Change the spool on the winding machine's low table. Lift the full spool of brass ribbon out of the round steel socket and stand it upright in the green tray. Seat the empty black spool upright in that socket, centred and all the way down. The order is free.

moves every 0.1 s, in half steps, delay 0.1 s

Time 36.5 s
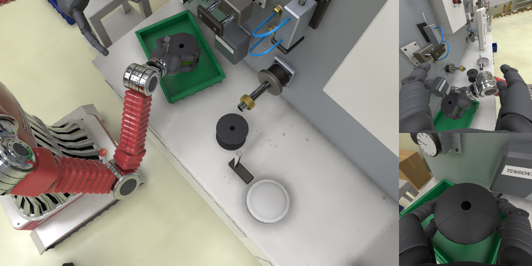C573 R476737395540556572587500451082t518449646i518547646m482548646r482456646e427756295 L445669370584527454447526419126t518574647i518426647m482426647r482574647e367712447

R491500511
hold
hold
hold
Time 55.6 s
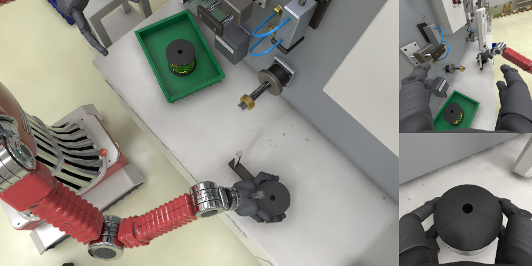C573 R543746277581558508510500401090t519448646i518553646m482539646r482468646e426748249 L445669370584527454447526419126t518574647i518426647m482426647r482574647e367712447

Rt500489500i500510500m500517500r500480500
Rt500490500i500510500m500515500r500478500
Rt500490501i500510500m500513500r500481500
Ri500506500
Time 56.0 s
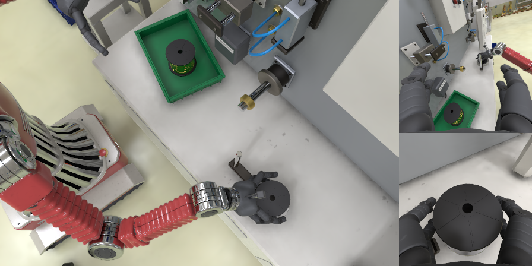C573 R543746277581558508510500401115t519434646i518565646m482558646r482444647e426748249 L445669370584527454447526419126t518574647i518426647m482426647r482574647e367712447

Rt500498500i500501500
R496494499t500503500i500498500
R487484497t500504500i500497500
R472472496t500504500i500498500
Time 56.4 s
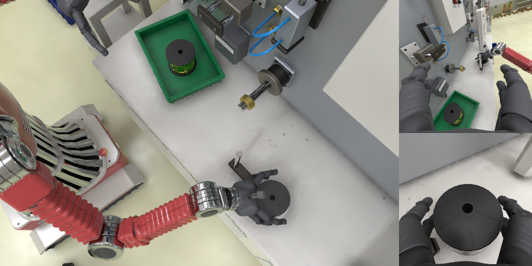C573 R543746277581558508510500401120t519432647i518568646m482564646r482436647e425748249 L445669370584527454447526419126t518574647i518426647m482426647r482574647e367712447

R456456494i500498500
R442444490
R432434490i500499500
R427432489e484492475
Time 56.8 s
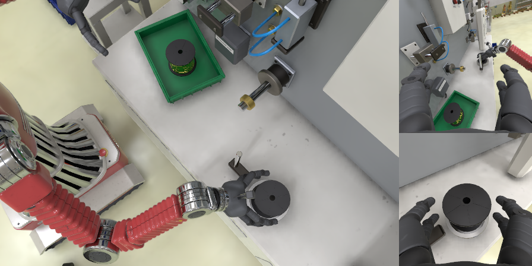C573 R532736275581558508510500401114t519435647i518565646m482564646r482436647e421748245 L445669370584527454447526419126t518574647i518426647m482426647r482574647e367712447

R435436490e488490476
R446444491
R459460494
R474474495
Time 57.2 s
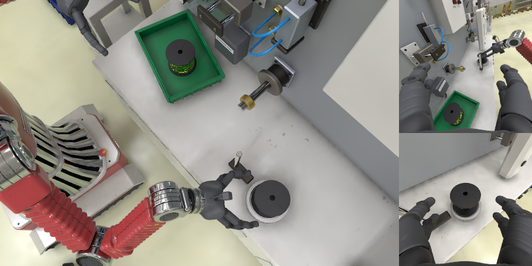C573 R519723273581558508510500401114t519435647i518565646m482564646r482436647e419746241 L445669370584527454447526419126t518574647i518426647m482426647r482574647e367712447

R487486497
hold
hold
hold
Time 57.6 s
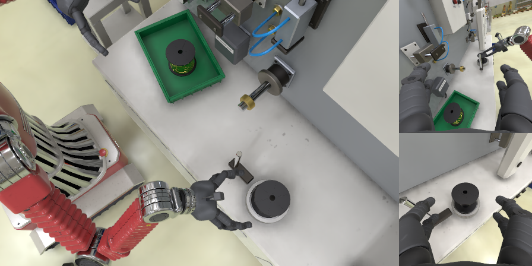C573 R517721273581558508510500401114t519435647i518565646m482564646r482436647e419746241 L445669370584527454447526419126t518574647i518426647m482426647r482574647e367712447

hold
hold
hold
hold
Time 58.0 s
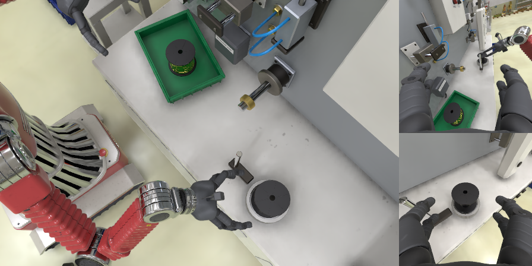C573 R517721273581558508510500401114t519435647i518565646m482564646r482436647e419746241 L445669370584527454447526419126t518574647i518426647m482426647r482574647e367712447

hold
hold
hold
hold
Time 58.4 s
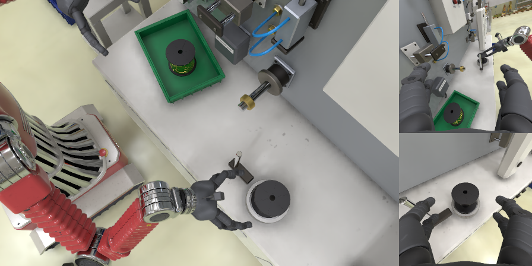C573 R517721273581558508510500401114t519435647i518565646m482564646r482436647e419746241 L445669370584527454447526419126t518574647i518426647m482426647r482574647e367712447

done
